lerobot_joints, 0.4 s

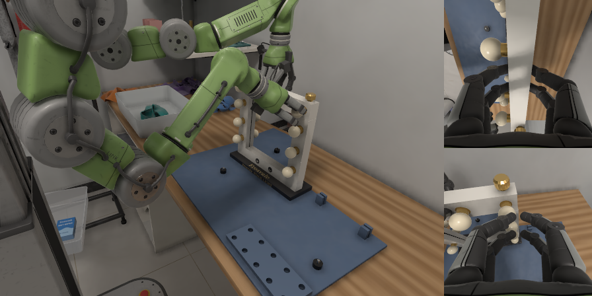R joints -13 -19 42 107 138 93 -104, 578 -148 1098, 81 -7 -59, -9 -100 0, 6, tips 18 -10 146, 18 12 147, -18 12 147, -18 -11 146. L joints -19 45 39 29 124 143 -34, 643 4 1106, 4 0 -100, 100 5 4, 26, tips 19 23 144, 18 -19 144, -18 -19 144, -18 23 145. Torso joints 790. Base. Camera 41 -646 1391, 46 74 -50, 86 -52 2
{"right_j1.pos": -12.8, "right_j2.pos": -18.6, "right_j3.pos": 42.1, "right_j4.pos": 106.6, "right_j5.pos": 137.5, "right_j6.pos": 92.9, "right_j7.pos": -103.7, "right_grip.pos": 4, "right_thumb_x.pos": 18.1, "right_thumb_y.pos": -10.0, "right_thumb_z.pos": 145.9, "right_index_x.pos": 18.4, "right_index_y.pos": 11.7, "right_index_z.pos": 146.7, "right_middle_x.pos": -18.4, "right_middle_y.pos": 11.6, "right_middle_z.pos": 146.7, "right_ring_x.pos": -18.4, "right_ring_y.pos": -11.4, "right_ring_z.pos": 146.4, "left_j1.pos": -19.2, "left_j2.pos": 44.6, "left_j3.pos": 39.3, "left_j4.pos": 28.7, "left_j5.pos": 123.6, "left_j6.pos": 142.6, "left_j7.pos": -33.8, "left_grip.pos": 21, "left_thumb_x.pos": 18.6, "left_thumb_y.pos": 23.2, "left_thumb_z.pos": 144.2, "left_index_x.pos": 18.4, "left_index_y.pos": -19.3, "left_index_z.pos": 143.9, "left_middle_x.pos": -18.4, "left_middle_y.pos": -19.2, "left_middle_z.pos": 144.0, "left_ring_x.pos": -18.4, "left_ring_y.pos": 23.3, "left_ring_z.pos": 144.9, "t1.pos": 789.7, "forward.pos": 0.0, "left.pos": 0.0, "turn_left.pos": 0.0}

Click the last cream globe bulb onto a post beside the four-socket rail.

{"right_j1.pos": -22.1, "right_j2.pos": -22.6, "right_j3.pos": 36.6, "right_j4.pos": 109.1, "right_j5.pos": 129.8, "right_j6.pos": 85.9, "right_j7.pos": -89.7, "right_grip.pos": 34, "right_thumb_x.pos": 18.1, "right_thumb_y.pos": -30.5, "right_thumb_z.pos": 146.8, "right_index_x.pos": 18.4, "right_index_y.pos": 26.3, "right_index_z.pos": 146.7, "right_middle_x.pos": -18.4, "right_middle_y.pos": 26.2, "right_middle_z.pos": 146.7, "right_ring_x.pos": -18.4, "right_ring_y.pos": -26.0, "right_ring_z.pos": 146.4, "left_j1.pos": -19.0, "left_j2.pos": 44.6, "left_j3.pos": 36.3, "left_j4.pos": 30.2, "left_j5.pos": 125.6, "left_j6.pos": 139.9, "left_j7.pos": -32.0, "left_grip.pos": 9, "left_thumb_x.pos": 18.4, "left_thumb_y.pos": -16.2, "left_thumb_z.pos": 121.8, "left_index_x.pos": 18.4, "left_index_y.pos": 29.8, "left_index_z.pos": 108.2, "left_middle_x.pos": -18.4, "left_middle_y.pos": 29.7, "left_middle_z.pos": 109.7, "left_ring_x.pos": -18.4, "left_ring_y.pos": -29.3, "left_ring_z.pos": 108.0, "t1.pos": 789.4, "forward.pos": 0.0, "left.pos": 0.0, "turn_left.pos": 0.0}
